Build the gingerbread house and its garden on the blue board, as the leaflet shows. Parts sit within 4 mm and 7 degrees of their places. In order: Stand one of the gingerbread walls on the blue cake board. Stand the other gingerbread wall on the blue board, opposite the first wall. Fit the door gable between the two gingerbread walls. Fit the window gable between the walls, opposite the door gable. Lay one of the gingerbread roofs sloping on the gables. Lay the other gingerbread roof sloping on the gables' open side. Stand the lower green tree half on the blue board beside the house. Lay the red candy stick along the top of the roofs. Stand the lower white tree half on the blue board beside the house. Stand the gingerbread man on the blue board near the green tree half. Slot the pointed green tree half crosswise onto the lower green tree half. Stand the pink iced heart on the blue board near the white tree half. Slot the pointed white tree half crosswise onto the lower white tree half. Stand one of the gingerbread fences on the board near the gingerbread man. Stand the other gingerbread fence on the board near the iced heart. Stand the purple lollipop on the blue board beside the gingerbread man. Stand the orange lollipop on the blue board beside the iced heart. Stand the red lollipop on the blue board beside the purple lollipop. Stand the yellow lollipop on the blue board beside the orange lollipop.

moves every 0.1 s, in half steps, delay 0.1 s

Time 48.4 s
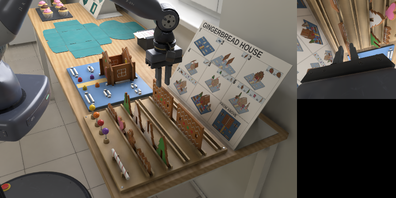C535 R514626457500600500410500455022e448515444

R499542498500500500492
R499534498
R499522498
R499510498
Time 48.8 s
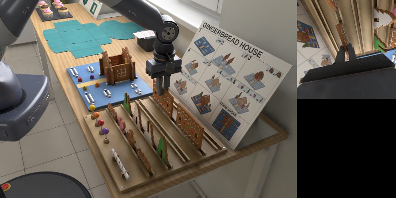C535 R514635457500600500410500455014e451519444

hold
hold
R499498498500500500493
hold
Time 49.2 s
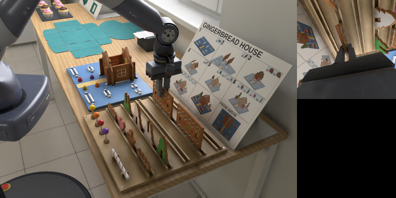C535 R514636457500600500410500455014e452520445

hold
R497498500
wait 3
R499488498
R499476498
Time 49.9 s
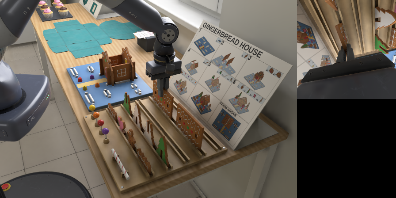C535 R514636457499600500410499455007e452520445

R499454498
R497436500
R491426505503506503500
R485428513504514507500
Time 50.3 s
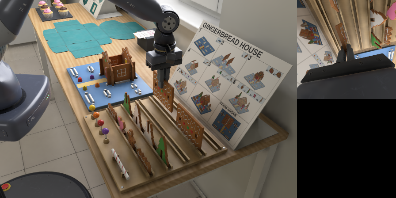C535 R514625458499600500410500456007e448516444

R475434527503524513500
R466438540504530517500
R458442550506532519500
R455448552507532518500
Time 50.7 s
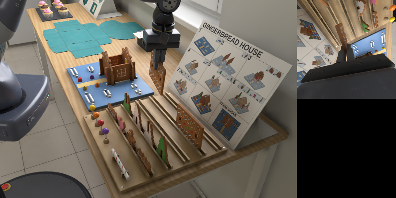C535 R508611465490599504404491473007e443511444

R454452553507532518500
R455454552506532519500
R457456554506532519500
R458460555507532518500
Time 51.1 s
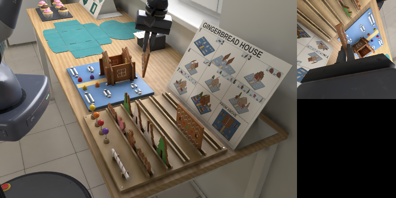C535 R499601477478597512402478497007e438508447

R456464556507532518500
R457470554506532519500
R457474554507532520500
R457478554509532519500
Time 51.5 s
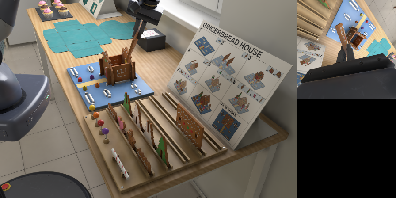C535 R490594489470593523408465519007e434506449

R458484555507532518500
R458490555507532518500
R459496554507532518500
R461504553507532518500
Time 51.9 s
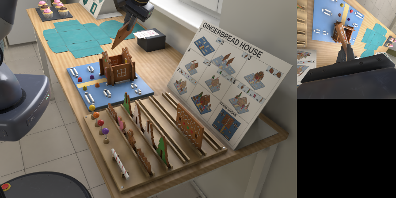C535 R481591501465586536421452538007e431504450

R459516554506532519500
R459526554506532519500
R461538555507532518500
R462548554507532518500
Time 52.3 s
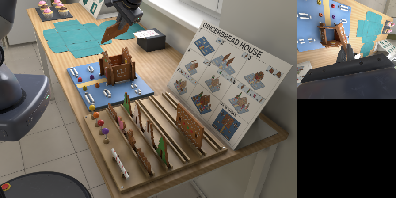C535 R472595514463580548440440554007e429503453

R465558549507532518500
R470562542507532518500
R480562528506526513500
R488558516505518509500
